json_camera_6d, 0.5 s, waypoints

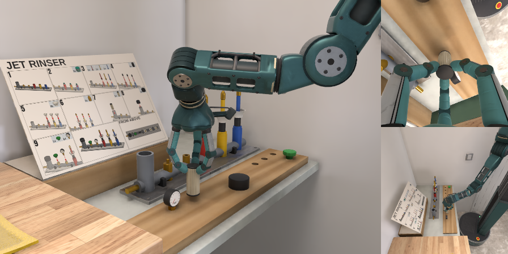R 6 91 837, 0 97 24, -22 24 -95, 23, tips 0 -19 150, 18 10 151, -17 10 151. Base. Camera 382, 0 -97 -25
{"arm": {"position": [0.006, 0.091, 0.837], "rotation": [0.974, 0.057, -0.218, -0.225, 0.236, -0.945], "gripper": 0.023, "thumb": [0.000, -0.019, 0.150], "index": [0.018, 0.010, 0.151], "middle": [-0.017, 0.010, 0.151]}, "base": [0.000, 0.000, 0.000]}

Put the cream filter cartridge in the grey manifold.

{"arm": {"position": [-0.087, -0.072, 0.865], "rotation": [0.992, 0.029, -0.120, -0.123, 0.247, -0.961], "gripper": 0.008, "thumb": [0.000, 0.004, 0.137], "index": [-0.013, -0.008, 0.129], "middle": [0.013, -0.007, 0.129]}, "base": [0.000, 0.000, 0.000]}
